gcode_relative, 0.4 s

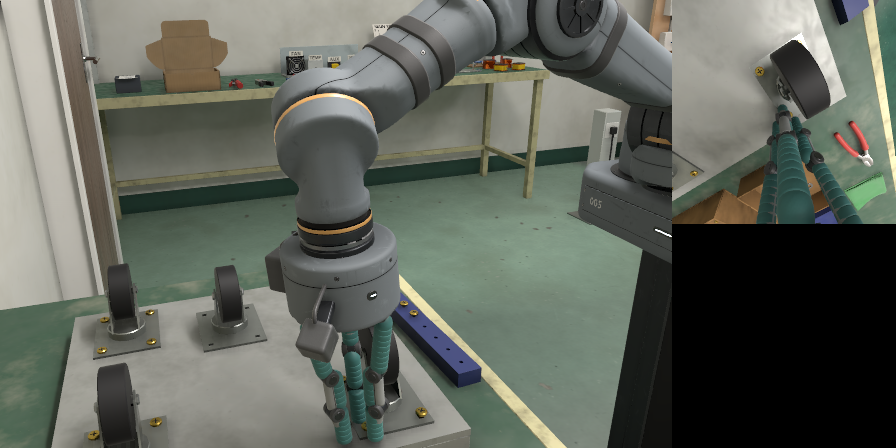R 605 204 826, -10 -2 -100, -97 -22 10, 19. Base. Camera 754 651 1215, -26 -90 -36, -96 29 -2

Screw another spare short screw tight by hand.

G91 G1 X-6.2 Y6.0 Z-0.1 A-0.1 B0.0 C49.3 S19.4
